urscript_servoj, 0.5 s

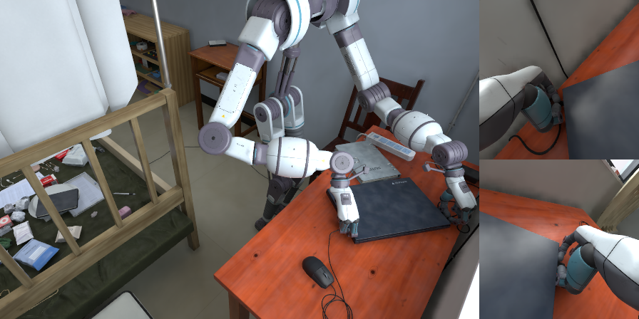R joints 10 47 -29 113 2 -82 88, 527 -375 418, 6 1 -100, 68 -73 3, 1, tips 21 43 134, 32 71 136, 9 56 78. L joints 41 5 -35 69 19 -54 9, 787 -56 415, 4 -6 -100, -92 40 -6, 0, tips 22 -48 133, 27 -69 136, 9 -55 79. Torso joints 563. Base. Camera 728 -1124 1323, -53 55 -64, 72 69 -1
servoj([0.1815, 0.8198, -0.5139, 1.9711, 0.0407, -1.4388, 1.5341]) # right
rq_move(254) # right
set_thumb([0.021, 0.043, 0.134]) # right
set_index([0.032, 0.071, 0.136]) # right
set_middle([0.009, 0.056, 0.078]) # right
servoj([0.7171, 0.0949, -0.6195, 1.2076, 0.3304, -0.9398, 0.1540]) # left
rq_move(255) # left
set_thumb([0.022, -0.048, 0.133]) # left
set_index([0.027, -0.069, 0.136]) # left
set_middle([0.009, -0.055, 0.079]) # left
set_torso([0.563])
set_base([0.000, 0.000, 0.0000])

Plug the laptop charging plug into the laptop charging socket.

servoj([0.1956, 0.8077, -0.5211, 1.9668, 0.0380, -1.4474, 1.5286]) # right
rq_move(255) # right
set_thumb([0.027, 0.067, 0.119]) # right
set_index([0.032, 0.049, 0.121]) # right
servoj([0.7129, 0.0894, -0.6264, 1.2150, 0.3210, -0.9421, 0.1599]) # left
set_thumb([0.028, -0.071, 0.118]) # left
set_index([0.032, -0.044, 0.119]) # left
set_base([0.000, 0.000, 0.0001])
